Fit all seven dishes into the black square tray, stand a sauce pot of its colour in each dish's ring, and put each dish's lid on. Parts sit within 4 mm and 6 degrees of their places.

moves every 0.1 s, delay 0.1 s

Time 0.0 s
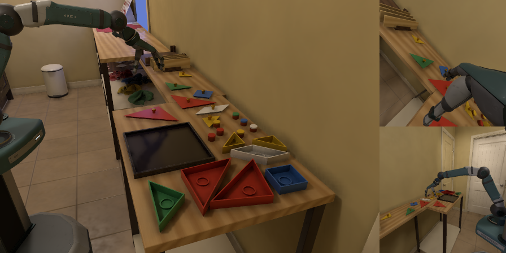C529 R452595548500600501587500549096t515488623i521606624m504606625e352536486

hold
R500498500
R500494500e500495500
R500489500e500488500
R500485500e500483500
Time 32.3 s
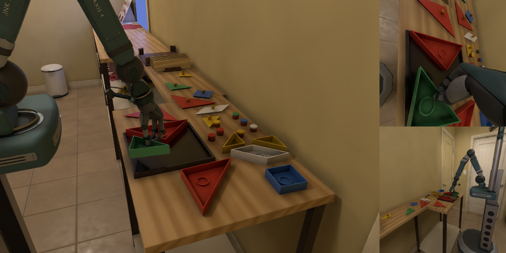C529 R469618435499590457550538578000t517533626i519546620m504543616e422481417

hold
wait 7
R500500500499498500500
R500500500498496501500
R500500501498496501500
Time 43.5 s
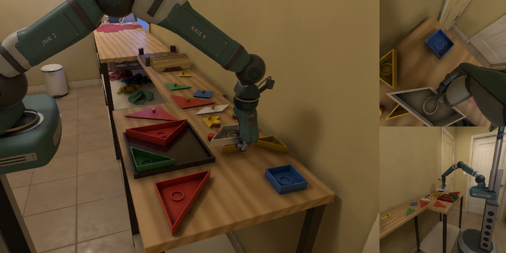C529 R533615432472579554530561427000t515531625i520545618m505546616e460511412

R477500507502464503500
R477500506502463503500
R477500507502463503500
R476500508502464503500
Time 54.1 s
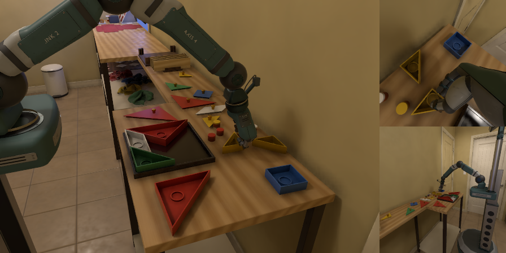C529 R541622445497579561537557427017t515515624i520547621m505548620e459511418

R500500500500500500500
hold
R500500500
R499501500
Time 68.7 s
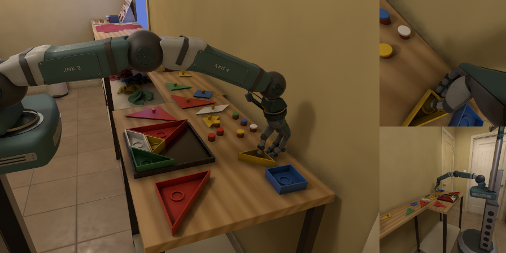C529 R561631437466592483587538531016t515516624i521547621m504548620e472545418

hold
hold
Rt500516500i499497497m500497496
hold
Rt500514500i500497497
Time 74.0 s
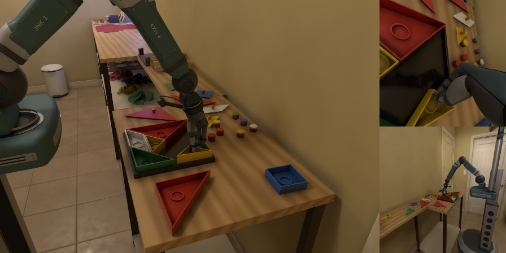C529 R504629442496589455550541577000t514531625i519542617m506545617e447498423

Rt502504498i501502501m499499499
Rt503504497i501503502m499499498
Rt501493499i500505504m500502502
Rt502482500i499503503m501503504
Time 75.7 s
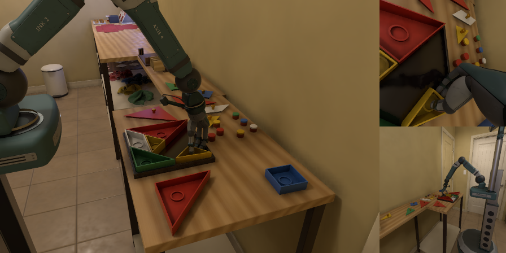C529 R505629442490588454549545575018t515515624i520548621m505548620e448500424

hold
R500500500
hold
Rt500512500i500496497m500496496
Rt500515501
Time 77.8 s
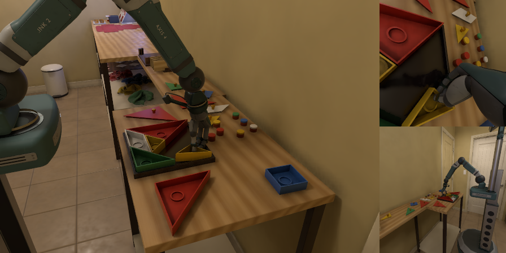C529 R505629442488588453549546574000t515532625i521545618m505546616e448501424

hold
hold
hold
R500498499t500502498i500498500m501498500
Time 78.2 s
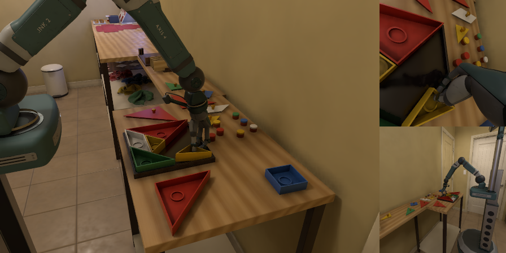C529 R505629442488588453549546574000t515531625i520544618m504546616e448501424

R500495499t500502497i500497499m501496499
Ri499495499m501495498
Rt500505497i499495498m501495497
R500500500t500508498
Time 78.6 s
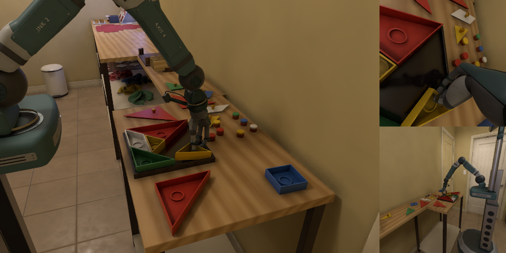C529 R505628442488588453549546574000t515529624i520542618m504544616e448500424

Rt501512499i500499499m501497497
hold
hold
Rt500504500i501501500m500501500
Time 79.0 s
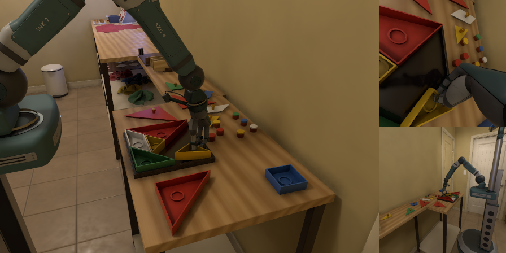C529 R504628442488588453549546574000t515530625i519543618m504544616e448500424

Rt500506499i501501499
Rt500507498
Rt500507498i501498498
Ri500496498m501498499
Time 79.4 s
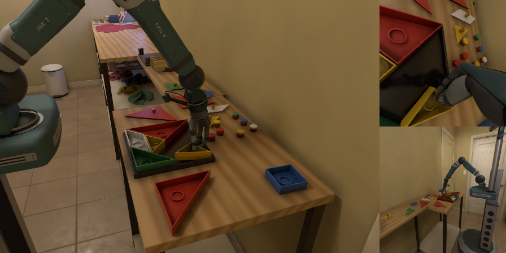C529 R505628442488588453549546574000t515532625i520545618m504546616e448500424

Ri499494497m501496498
hold
hold
hold
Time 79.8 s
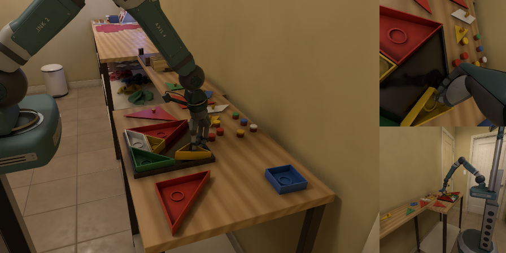C529 R505628442488588453549546574000t515531625i520544617m505544616e448500424

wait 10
R500500500500499499500
hold
R499499499500498498500
R499500499500498498500
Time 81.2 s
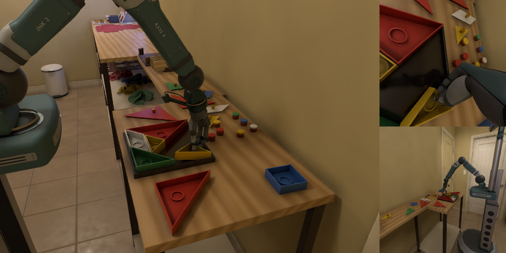C529 R505628442489588453549546575000t515531625i520544617m505544616e447499424

R500500499500499498500
R500500499500499498500
R500500499500498498500
R499500500500498498500
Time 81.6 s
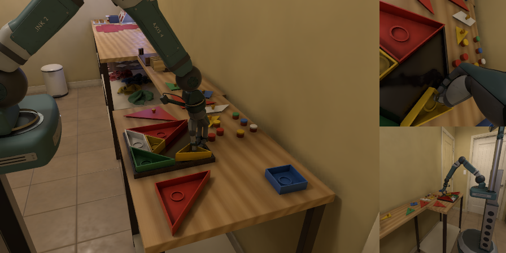C529 R504628442493588454548544576000t515531625i520543617m505544616e447499424

R500499500500499498500t500503499i501500501m500501500
R500500499500499498500t501505498i501499501
R499500499t501506499
R499500499500498499500t501507499i500497500m500499500
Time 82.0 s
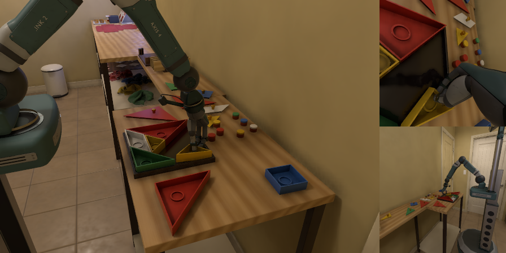C529 R504628442497589454548542577000t515531624i521544619m505545616e446498423

R499500500500498498500i500496498
R499500500500499498500i499495497m500497500
R500500499500499498500
R500500499500498498500
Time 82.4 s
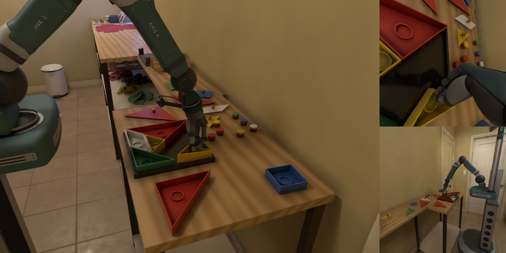C529 R504628442500589454547541578000t515531625i521543619m505545617e446498423

R499500500500498498500
R499500500500499498500
R500500499500499498500
R500500499500499498500
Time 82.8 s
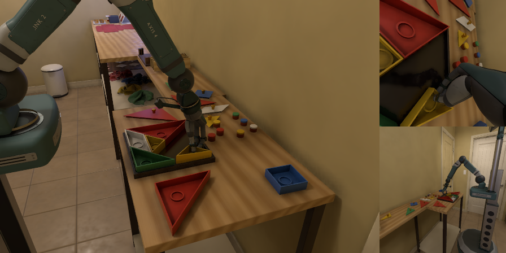C529 R504628442503589454546539580000t515531625i520543619m505544617e445497423

R499501499500499498500
R500502500500499499500
R500502500
hold
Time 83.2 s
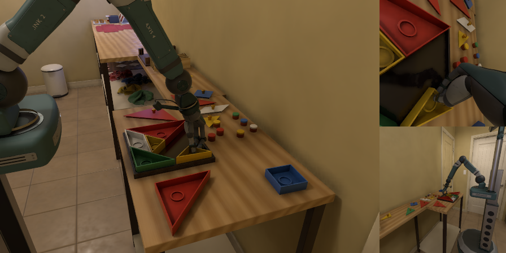C529 R504629441506589455546538580000t515531625i520543619m505544617e445497423

hold
Rt499492500i500503503m500502503
Rt501483499i500504503m500504504
Rt503481499i500505503m500504504
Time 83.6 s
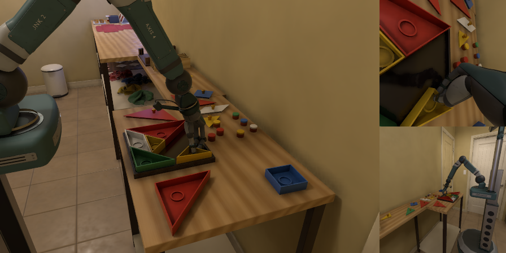C529 R504629441506589455546538580003t515527625i520544620m505545619e445497423

Rt501482499i500502501m500501501
Rt499494499m500500499
Rt498502500
Rt499506500m500501499
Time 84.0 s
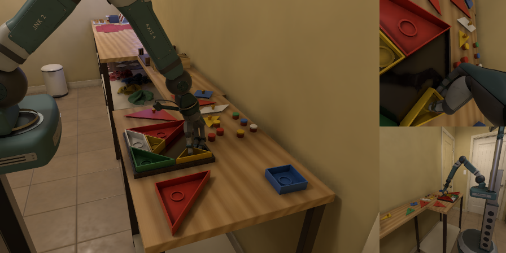C529 R504629441506589455546538580023t516510624i520547622m505547620e445497423

Ri501500499
Rt500503500
hold
hold
R501490501
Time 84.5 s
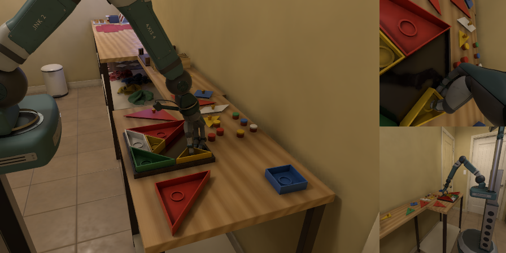C529 R504629441506589455546538580018t515515624i521547621m505548620e445497423

R502479501500499500500
R504474499499498500500
R511474496498497500500
R527484490496493502500
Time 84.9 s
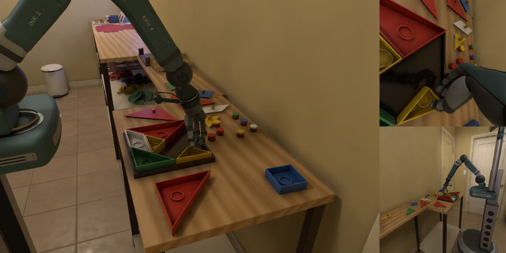C529 R506620441507588454544539581017t515515624i521547621m505548620e440492421

R542496485493489503500
R550501481492486503500
R552501480492485503500
R552500479493484504500
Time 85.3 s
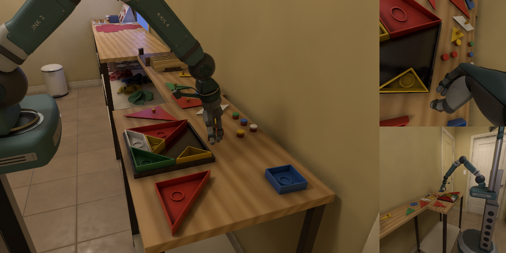C529 R524618435513584447528548583017t515515624i521547621m505548620e451502419

R552500479493484504500
R552501479494483504500
R552501479495483504500
R547500481496485503500
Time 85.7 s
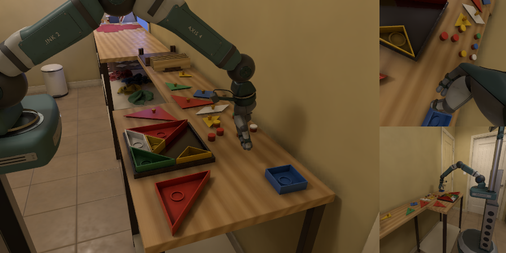C529 R545618427519580443506557582017t515515624i521547621m505548620e461515417

R540501484497487502500
R526507489498491501500
R514512494499495500500
R506508498
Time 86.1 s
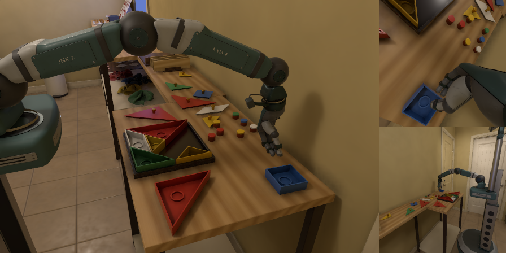C529 R561620421526578444487561578017t515515624i521547621m505548620e471535415

hold
hold
R500500500500500500500
hold
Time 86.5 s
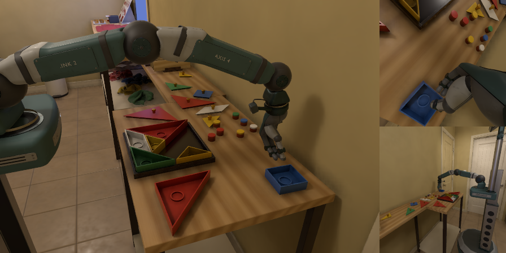C529 R563622420528578444486561578017t515515624i521547621m505548620e472539415

hold
R500510499500501500500
R499521499
R500525499
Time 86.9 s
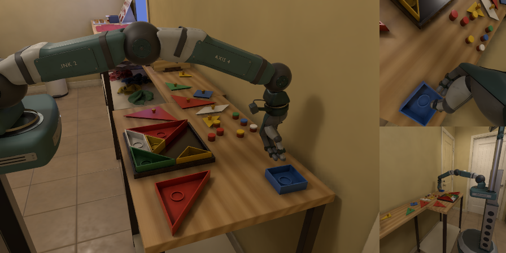C529 R563625420527578444487561578017t515515624i521547621m505548620e472541415

R500522500
R500513500
hold
hold
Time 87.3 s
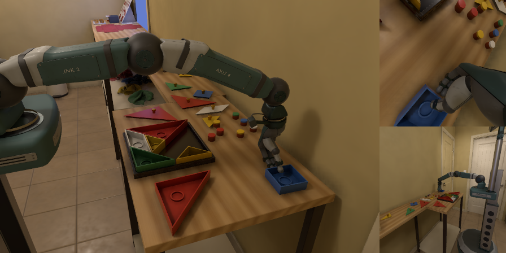C529 R563632420527578444487561578017t515515624i521547621m505548620e473545415

Rt500512500i499496497m500500501
Rt500516500m500494494
Rt500515500m500493494
Rt500512500m501496495
Rt500516498i500498499
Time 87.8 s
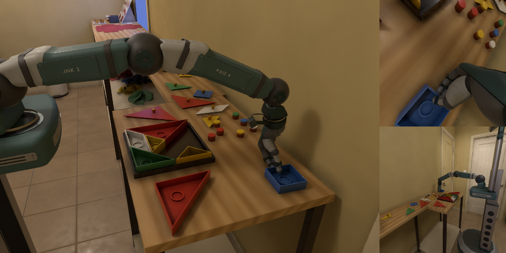C529 R563632420527578444487561578002t515527625i520544618m505544615e473545415

Rt500518497i500497498
Rt501522495m499498499
Rt501520494i500496498
Rt501517494i500495497m499497500
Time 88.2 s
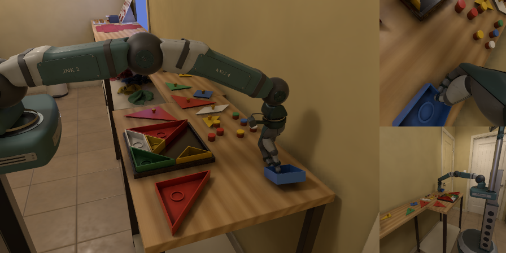C529 R563632420527578444487561578000t515533625i520545618m505545615e473545415

Rt501514495i500493497m500496501
hold
hold
R499488500
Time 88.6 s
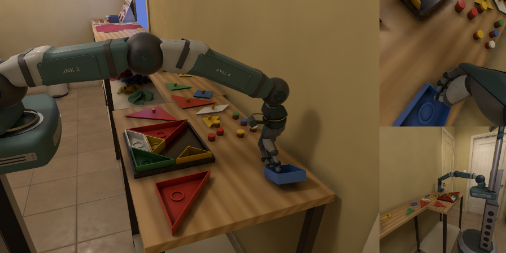C529 R563632420527578444487561578000t515532625i523544619m505544618e473545415

R499475500
R498466501500501500500
R494465503500502500500
R481472508501506499500
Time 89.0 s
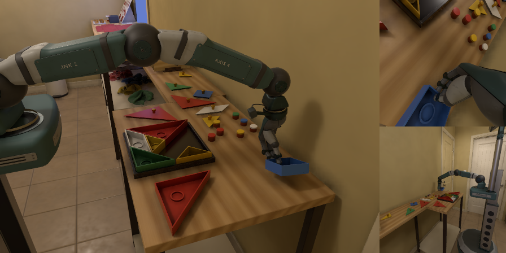C529 R562621420527578444488561578000t515532625i523543619m506545619e471535415

R465483514503511498500
R456491518503514497500
R453497519504514497500
R453500520504514498500
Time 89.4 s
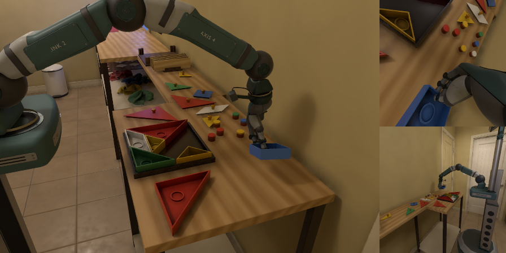C529 R549615425521579443501558581000t515532625i523543619m506545619e463517417

R452500520504514499500
R452499520505514499500
R452499519505514498500
R453499519505513498500
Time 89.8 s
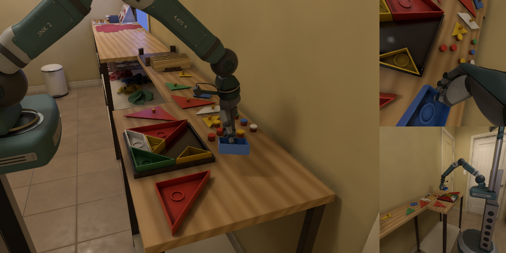C529 R525615435511583446523551583000t515532625i523543619m506545619e448499420

R453500520505512499500
R453500520506512499500
R453499520506512499500
R455499518506510500500
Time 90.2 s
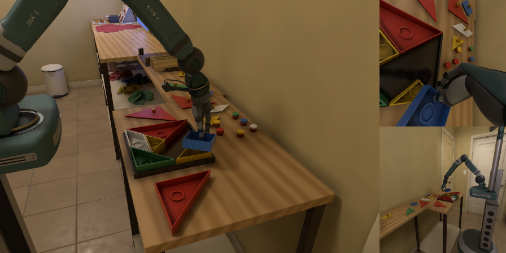C529 R504615443504588452539543581000t515532625i523543619m506545619e437490421

R459501517505509500500
R472507512504506500500
R486512506502503501500
R494510503
